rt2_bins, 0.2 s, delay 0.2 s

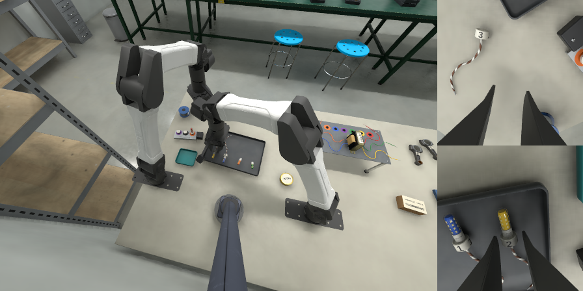R 222 103 21, 12 -1 -99, 8 100 0, 27. L 384 184 76, 0 -1 -100, -67 74 -1, 33. Camera -95 15 629, 49 11 -86, 22 -97 0

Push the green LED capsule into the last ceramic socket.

0 126 124 132 124 130 128 163 128 128 128 128 128 128 144
